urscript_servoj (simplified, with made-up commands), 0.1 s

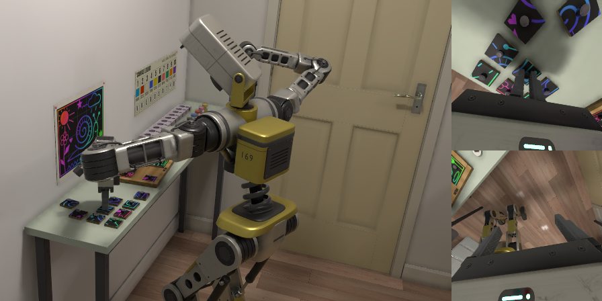R joints -3 107 34 131 -57 100 -131, 269 -300 257, 0 0 -100, 0 -100 0, 110. L joints 92 87 -109 130 -101 77 -81, 298 337 24, 0 0 -100, 81 -58 0, 11. Torso joints 354. Base. Camera -942 1292 904, 57 -72 -39, -76 -65 9
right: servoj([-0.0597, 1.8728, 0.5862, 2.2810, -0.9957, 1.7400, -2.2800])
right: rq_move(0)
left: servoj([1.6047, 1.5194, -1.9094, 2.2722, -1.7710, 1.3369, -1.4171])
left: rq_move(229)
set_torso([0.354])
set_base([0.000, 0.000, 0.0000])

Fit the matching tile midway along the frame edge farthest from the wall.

right: servoj([-0.0590, 1.8717, 0.5861, 2.2813, -0.9958, 1.7408, -2.2799])
left: servoj([1.6216, 1.5301, -1.8868, 2.2832, -1.7465, 1.3668, -1.4229])
left: rq_move(254)
set_base([0.000, 0.000, -0.0001])
